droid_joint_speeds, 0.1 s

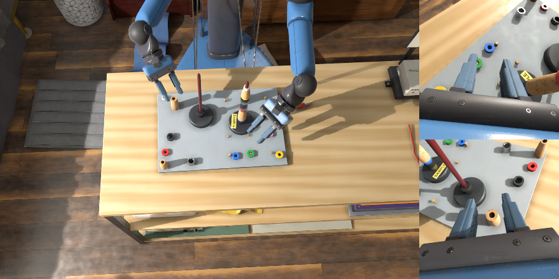R joints 21 -12 111 40 -68 124, 490 -228 116, 66 39 -64, 51 -86 0, 41. L joints -4 18 71 44 -60 116, 644 39 94, 45 -64 -62, -82 -57 -1, 38. Torso joints 746. Base. Camera 1129 -135 1290, -37 2 -93, 5 100 0

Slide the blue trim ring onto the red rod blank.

[-0.01, 0.00, 0.00, 0.00, 0.00, 0.00, 0.56, -0.33, 0.52, -0.89, -0.03, 0.47, 0.11, 0.59, 0.000, 0.000, 0.000, 0.00]
